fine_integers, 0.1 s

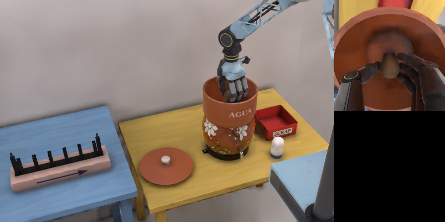R 677 145 284, 0 -1 -100, -96 -27 0, 45, tips 0 -33 176, 30 28 177, 0 35 178, -30 27 177. Camera -662 785 1286, 78 -21 -59, -29 -96 -5
67704,14486,28419,24935,-18989,67,4482,0,-3346,17606,3034,2816,17735,0,3466,17838,-3034,2720,17739

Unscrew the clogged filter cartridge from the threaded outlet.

67588,14461,28289,24848,-19074,18,4672,0,-3442,17598,3034,2938,17737,0,3576,17852,-3034,2841,17741
